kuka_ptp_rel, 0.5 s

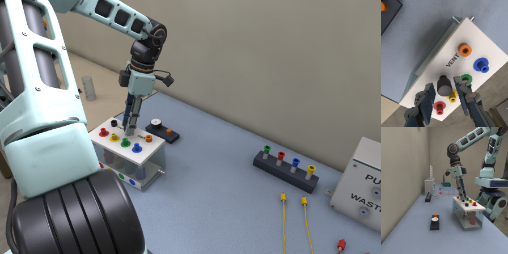R joints 110 -53 129 94 57 72 -150, 390 351 929, -26 15 -95, -53 -85 1, 38. Torso joints 391. Base. Camera -39 -191 1443, 64 46 -62, 60 -80 2

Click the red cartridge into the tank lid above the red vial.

PTP_REL {A1 -0.32, A2 3.14, A3 -2.96, A4 0.39, A5 -1.28, A6 2.38, A7 4.01}
